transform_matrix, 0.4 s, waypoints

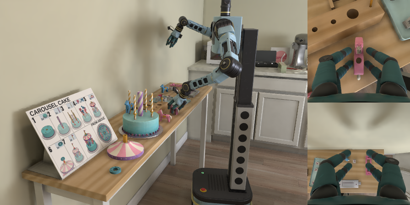R 447 -453 1243, 48 -13 -87, -26 -97 0, 34, tips 19 -25 131, 19 25 131, -19 25 131, -19 -25 131. L 362 197 892, 45 -39 -80, -66 -75 0, 32, tips 19 24 131, 19 -24 131, -19 -21 131, -19 22 131. Base. Camera 235 1983 1483, 14 -95 -29, -99 -14 0
right matrix: 0.837 -0.255 0.485 0.447 -0.220 -0.967 -0.130 -0.453 0.502 0.002 -0.865 1.243; gripper: 0.034; thumb: 0.019 -0.025 0.131; index: 0.019 0.025 0.131; middle: -0.019 0.025 0.131; ring: -0.019 -0.025 0.131
left matrix: 0.605 -0.656 0.452 0.362 -0.524 -0.755 -0.394 0.197 0.599 0.002 -0.800 0.892; gripper: 0.032; thumb: 0.019 0.024 0.131; index: 0.019 -0.024 0.131; middle: -0.019 -0.021 0.131; ring: -0.019 0.022 0.131
base: 0.000 0.000 0.000

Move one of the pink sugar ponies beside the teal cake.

right matrix: 0.837 -0.255 0.485 0.446 -0.220 -0.967 -0.129 -0.453 0.502 0.001 -0.865 1.243
left matrix: 0.614 -0.656 0.440 0.361 -0.536 -0.755 -0.378 0.198 0.580 -0.004 -0.815 0.890; gripper: 0.030; thumb: 0.019 0.022 0.131; index: 0.019 -0.021 0.131; middle: -0.019 -0.018 0.131; ring: -0.019 0.019 0.131
